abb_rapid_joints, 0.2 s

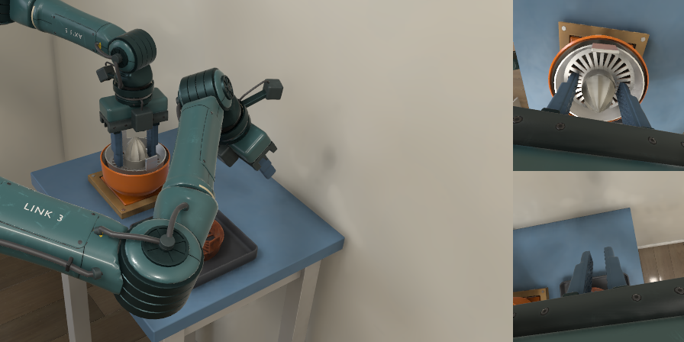R joints 67 47 -65 102 -131 77 48, 586 -227 153, 59 1 -81, 4 -100 2, 18. L joints 81 13 -89 82 -98 87 -27, 476 4 77, 0 0 -100, 99 -10 0, 54. Torso joints 426. Base. Camera 9 -870 755, 54 61 -58, 79 -61 9
T_ROB_R: MoveAbsJ [66.9,47.0,-64.7,102.1,-131.0,77.1,47.9], vmax, fine, tool0;
T_ROB_R: g_MoveTo 18.0;
T_ROB_L: MoveAbsJ [80.9,12.8,-89.5,81.9,-98.3,87.2,-26.6], vmax, fine, tool0;
T_ROB_L: g_MoveTo 53.9;
Set_torso [425.6];
Set_base [0.0,0.0,0.0];

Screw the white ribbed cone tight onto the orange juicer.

T_ROB_L: MoveAbsJ [80.1,12.8,-88.5,82.1,-99.3,87.9,-1.7], vmax, fine, tool0;
Set_base [-0.2,0.1,0.0];
